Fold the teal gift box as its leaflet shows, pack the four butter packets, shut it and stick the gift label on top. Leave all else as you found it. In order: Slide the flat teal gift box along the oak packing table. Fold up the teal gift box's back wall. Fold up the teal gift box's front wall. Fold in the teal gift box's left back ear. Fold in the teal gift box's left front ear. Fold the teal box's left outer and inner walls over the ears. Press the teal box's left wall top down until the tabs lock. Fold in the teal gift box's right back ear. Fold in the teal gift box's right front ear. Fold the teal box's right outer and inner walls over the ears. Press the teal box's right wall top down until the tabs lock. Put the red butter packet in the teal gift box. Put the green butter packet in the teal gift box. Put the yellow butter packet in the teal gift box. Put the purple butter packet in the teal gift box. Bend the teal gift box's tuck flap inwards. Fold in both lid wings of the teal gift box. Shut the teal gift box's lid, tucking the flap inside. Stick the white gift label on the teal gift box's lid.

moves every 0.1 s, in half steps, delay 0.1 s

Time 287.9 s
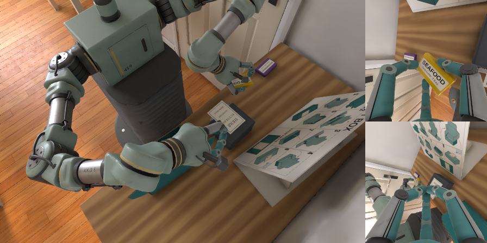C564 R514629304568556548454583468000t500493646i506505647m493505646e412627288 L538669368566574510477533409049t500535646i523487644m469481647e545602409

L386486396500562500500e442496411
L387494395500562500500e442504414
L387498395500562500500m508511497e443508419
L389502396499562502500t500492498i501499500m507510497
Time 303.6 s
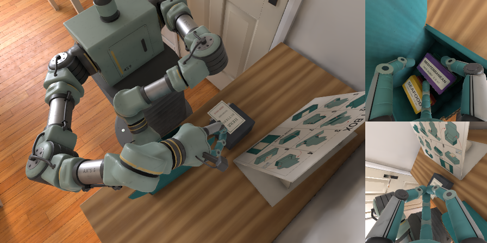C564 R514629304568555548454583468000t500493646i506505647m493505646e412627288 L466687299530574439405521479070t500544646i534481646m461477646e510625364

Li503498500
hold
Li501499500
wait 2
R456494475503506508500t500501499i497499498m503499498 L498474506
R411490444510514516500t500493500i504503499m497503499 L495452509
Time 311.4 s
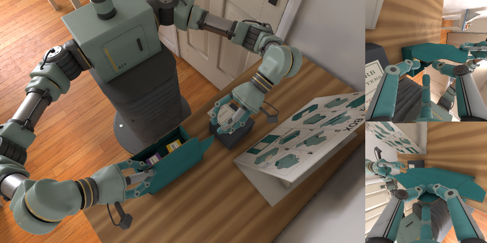C564 R468643284564567538427568504004t500492648i509505647m490506648e373630293 L518654319435557450492430429029t500523647i520489646m480489646e558658408

Rt500510493i484491491m519489489
hold
Rm518490489
R499496502500500500500i487494492
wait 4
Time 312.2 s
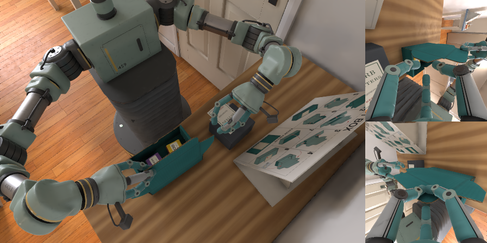C564 R468643283564567538426568504000t500492646i506502646m491505648e373630293 L518654319435557450492430429029t500523647i520489646m480489646e558658408

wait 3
R497494503
hold
hold
R492500509479500485500
R488502516455500469500
R482504524439500458500
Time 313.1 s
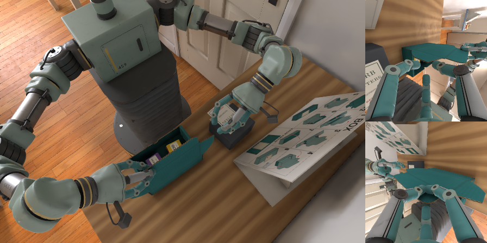C564 R467643284568566531431572497000t500492647i506502646m491504648e368632294 L518654319435557450492430429029t500523647i520489646m480489646e558658408

R482506527433500453500
R483516525433500453500
R487526521431500451500
R491538513430500453500
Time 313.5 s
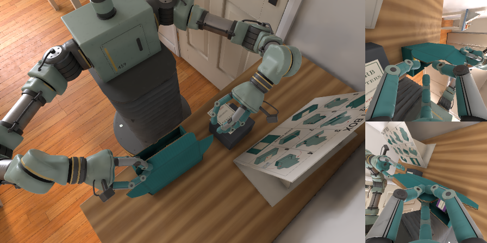C564 R465644287585553508452581467001t500490647i505501645m490502648e352641297 L517654320435557450492430429029t500523647i520489646m480489646e558658408

R496548507430500453500
R504558498431498454500
R508560494437498456500e459560523
R507548495455498469500
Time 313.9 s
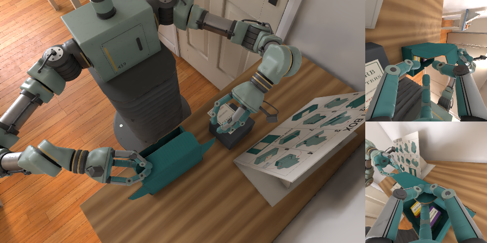C564 R465650287596527491474572436001t500489647i507498645m492502647e341651302 L517654319435557450492430429029t500523647i520489646m480489646e558658408

R503528500478500486500
R499504507508500507500
R495486512530500523500m516491489
R491472516545500534500
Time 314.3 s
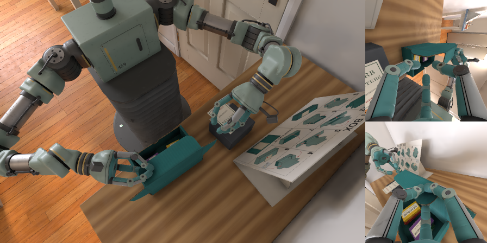C564 R465651287597521490478569431002t500490647i508498645m493503647e339653303 L517654319435557450492430429029t500523647i520489646m480489646e558658408

R489468519547500535500t500509495i489498494m512493492
R491474516536500526500t500503499i496499499m504497498
Rt500499500i502499500m500501500
Rt500497500i503500500m499501500
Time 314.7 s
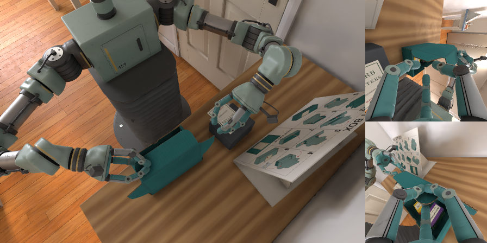C564 R463648289592539497465578448002t500489647i507499646m491503648e342647301 L518654319435557450492430429029t500523647i520489646m480489646e558658408

Rt500496500i504500500m498502500
Rt500496500i504501500m497502500
Rt500489500i510508501m490507499
Rt500489499i508510501m491506499
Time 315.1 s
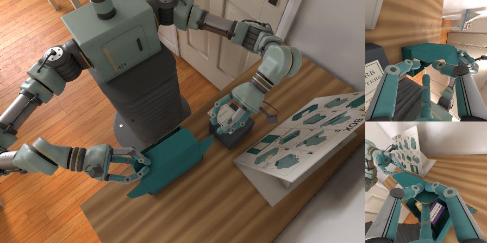C564 R463647289592540497464579449010t500485647i511500646m489505648e343646301 L517654319435557450492430429029t500523647i520489646m480489646e558658408

Rt500491499m494505499
Rt500498499i502505500
Rt500502500i501503500
Rt500501500i499501500m501499500
Rt500503499i495498498m505497498
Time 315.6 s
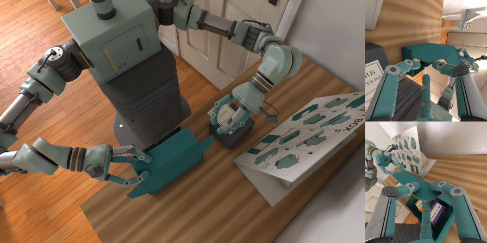C564 R463647289592540497464578449028t500476646i518510646m482511647e343646301 L518654319435557450492430429029t500523647i520489646m480489646e558658408

Rt500503499i494498498
R495496503t500503499i494497498m505497498
R468484504t500501500i498499500m501499500
R439472500503500503500t500499501i503502501m497502501
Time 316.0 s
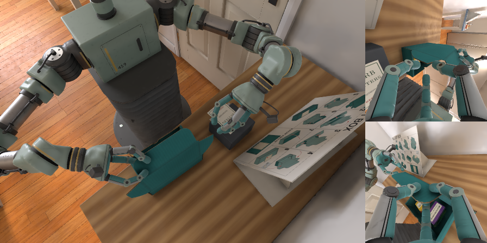C564 R463647289592540498464579449019t500479646i514507645m487508645e343646301 L518654319435557450492430429029t500523647i520489646m480489646e558658408

R426468484518500510500i506504502m494504502
R432474465537500519500i505504501
R446484446556500527500m496502501
R457490434569498533500
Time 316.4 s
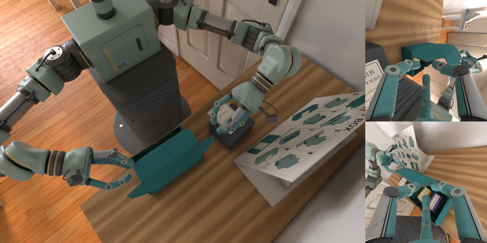C564 R450643285588548504457582463028t500478647i519511647m481511647e338644304 L517654319435557450492430429029t500523647i520489646m480489646e558658408

R461494429575498536500
R460496426576498537500
R461496429574500537500
R464498435572500536500
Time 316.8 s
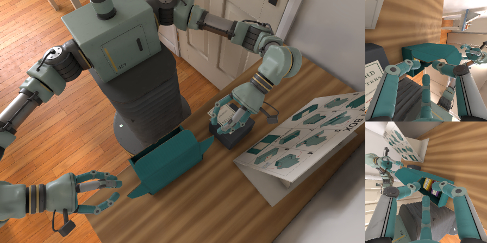C564 R445644274578557526442582494029t500477647i519511647m480511647e347640300 L518654319435557450492430429029t500523647i520489646m480489646e558658408

R486526459555502529500
R512566489533502517500
R523576510e516526490
Re503522497
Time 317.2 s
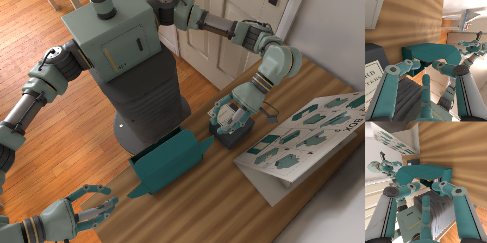C564 R443650268570558542431571517029t500477647i519511647m480511647e359637295 L518654319435557450492430429029t500523647i520489646m480489646e558658408

R506520508500500500500
hold
hold
hold
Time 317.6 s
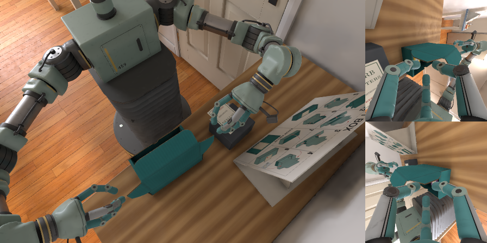C564 R444654269570558543431570518029t500477647i519511647m480511647e359640295 L517654319435557450492430429029t500523647i520489646m480489646e558658408

hold
hold
R502498504
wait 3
R505506515495500496500 L484508497495500496500
R512516526491502495500 L468520491490502494500
R524524531491502495500 L458530482
